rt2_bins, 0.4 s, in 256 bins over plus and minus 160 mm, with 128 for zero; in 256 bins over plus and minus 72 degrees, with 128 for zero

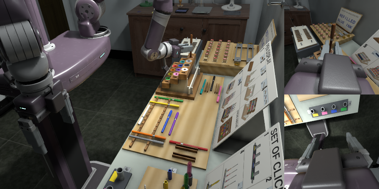R 251 -341 1095, 0 0 -100, 0 -100 0, 94. L 411 425 996, 59 78 -20, 79 -61 -4, 19. Base. Camera 612 -634 1459, -33 76 -56, 93 35 -8

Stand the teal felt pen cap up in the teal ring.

0 128 128 128 128 128 128 0 138 102 134 133 190 94 208 128 128 128
